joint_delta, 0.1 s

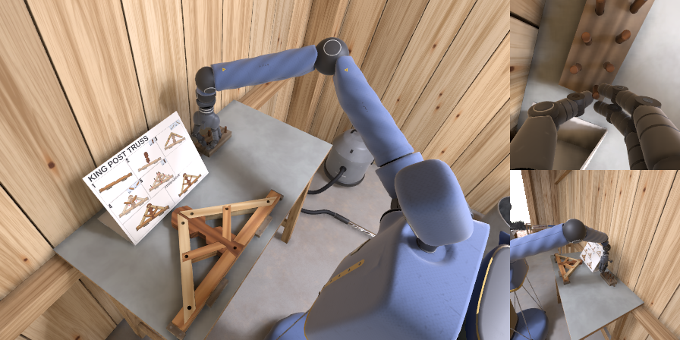R joints 117 22 -127 81 -69 28 -61, 906 -176 68, 0 0 -100, -89 -46 0, 3, tips 0 -14 177, 15 14 179, -15 9 178. Torso joints 647. Base. Camera 192 523 1024, 36 -56 -74, -78 -62 10

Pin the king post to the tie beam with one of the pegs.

R500500500500500500500497t500509497i500492498m500497498 B500500500
